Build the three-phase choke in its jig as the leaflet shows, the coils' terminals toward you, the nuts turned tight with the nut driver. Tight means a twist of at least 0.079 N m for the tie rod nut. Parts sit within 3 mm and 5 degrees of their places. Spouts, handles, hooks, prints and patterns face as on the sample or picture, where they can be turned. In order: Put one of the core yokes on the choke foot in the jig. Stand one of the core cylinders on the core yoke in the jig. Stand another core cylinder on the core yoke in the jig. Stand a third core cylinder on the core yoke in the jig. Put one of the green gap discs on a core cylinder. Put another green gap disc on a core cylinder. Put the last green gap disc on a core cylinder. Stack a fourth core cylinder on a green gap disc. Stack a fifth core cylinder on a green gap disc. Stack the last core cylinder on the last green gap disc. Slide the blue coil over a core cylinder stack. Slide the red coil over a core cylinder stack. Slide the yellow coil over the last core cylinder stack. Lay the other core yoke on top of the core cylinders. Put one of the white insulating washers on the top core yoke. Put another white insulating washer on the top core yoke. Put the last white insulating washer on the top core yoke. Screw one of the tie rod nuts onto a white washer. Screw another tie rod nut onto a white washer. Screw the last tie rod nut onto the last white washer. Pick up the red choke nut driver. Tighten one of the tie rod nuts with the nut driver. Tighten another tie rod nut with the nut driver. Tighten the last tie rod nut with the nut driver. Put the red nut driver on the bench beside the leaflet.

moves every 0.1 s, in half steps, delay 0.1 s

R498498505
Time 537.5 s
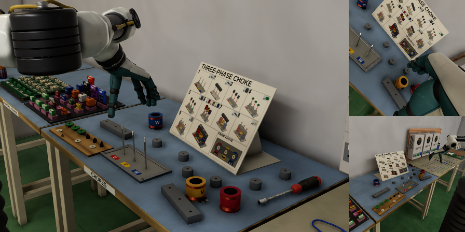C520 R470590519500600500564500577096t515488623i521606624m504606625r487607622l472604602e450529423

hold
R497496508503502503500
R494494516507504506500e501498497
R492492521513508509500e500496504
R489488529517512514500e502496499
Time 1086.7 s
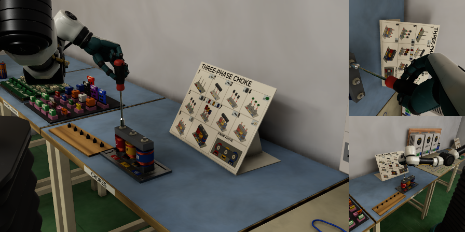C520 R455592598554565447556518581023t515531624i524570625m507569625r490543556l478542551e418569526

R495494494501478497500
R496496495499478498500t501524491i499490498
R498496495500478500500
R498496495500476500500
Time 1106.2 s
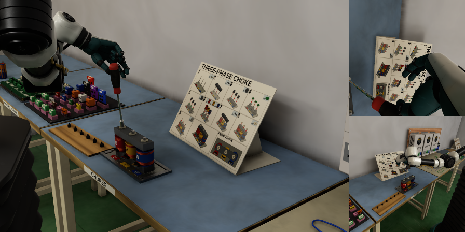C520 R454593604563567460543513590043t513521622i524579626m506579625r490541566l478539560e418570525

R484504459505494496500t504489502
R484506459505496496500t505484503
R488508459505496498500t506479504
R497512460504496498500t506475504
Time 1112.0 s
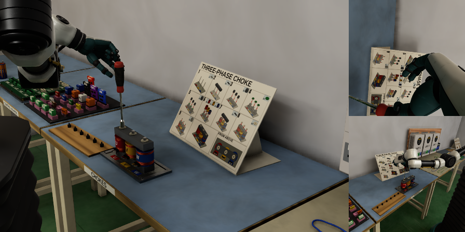C520 R450593611568566467538507592050t515514624i524579626m506579625r490541566l478539560e415567526

R492498486496500500500
hold
hold
hold
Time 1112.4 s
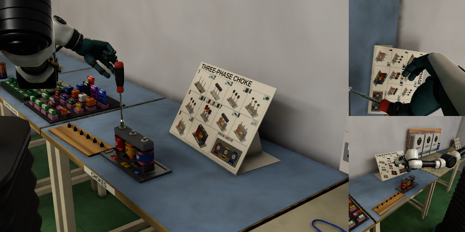C520 R448593610568565466538510592050t515514624i524579626m506579625r490541566l478539560e414567526

R495498489497500499500
R490500478493500499500
R488500473490500498500
R488498473492500497500
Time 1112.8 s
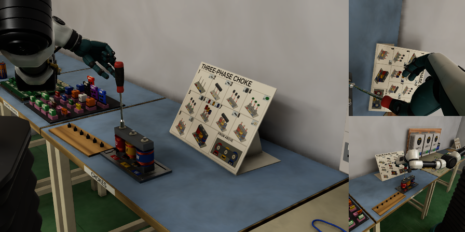C520 R447594606568563463538513592050t515514624i524579626m506579625r490541566l478539560e413569524

R488500475492500497500
R489500476493500499500
R493498484493500499500
hold
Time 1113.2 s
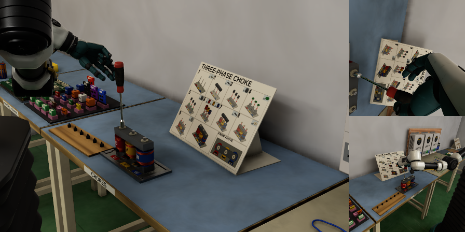C520 R445594602569560460538517591050t515514624i524579626m506579625r490541566l478539560e412572522

hold
hold
R506496495
R514496492
R517498490502502499500
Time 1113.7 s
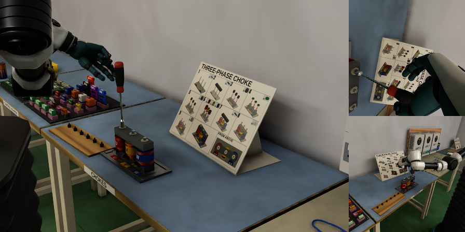C520 R446594602569560459538518591050t515514624i524579626m506579625r490541566l478539560e413572522

R515498489
R515496489
R517496488
R517496490
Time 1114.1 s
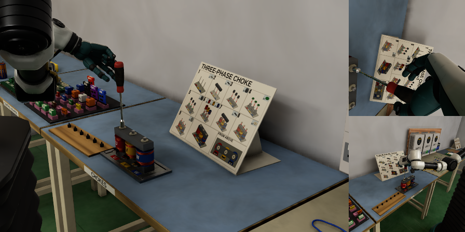C520 R450594600569560459539517591050t515514624i524579626m506579625r490541566l478539560e415575521

R517498490
R517498490
R516496491
R507496492
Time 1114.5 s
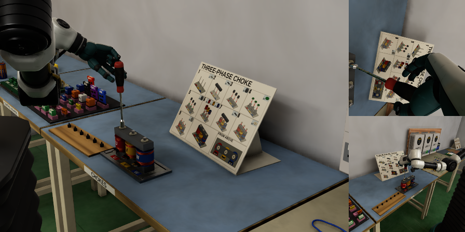C520 R454594599569560459539517591050t515514624i524579626m506579625r490541566l478539560e416577520

hold
hold
hold
R499496498494496496500
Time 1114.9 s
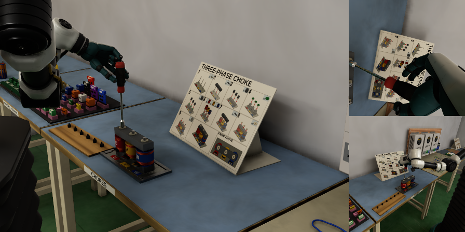C520 R455594598569560459539517591050t515514624i524579626m506579625r490541566l478539560e417578520

R500494500486492493500
R500494500483492492500
R499494498486492493500
R498494496491494495500
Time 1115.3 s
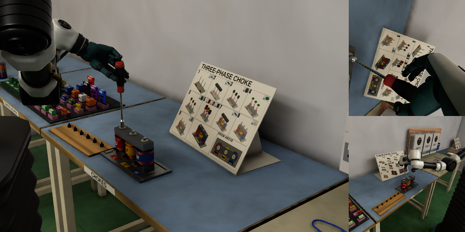C520 R455594598573553457535524590050t515514624i524579626m506579625r490541566l478539560e417576520

hold
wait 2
Rt500504500i500495500m500495500
hold
Rt500504500i500494500m500495500
